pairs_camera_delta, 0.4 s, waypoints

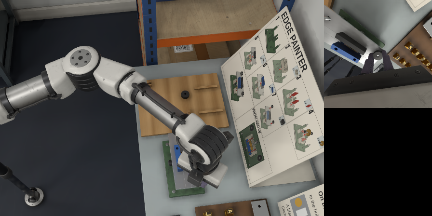R 95 188 967, -1 49 87, 86 45 -25, 25. Base. Camera 1017, -1 -49 -87

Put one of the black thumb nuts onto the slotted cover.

position x=+1 y=+0 z=+1 rotation rx=-0.2 ry=+26.5 rz=+45.9 grip=-10 | base forward=+1 left=+0 turn_left=+0.0
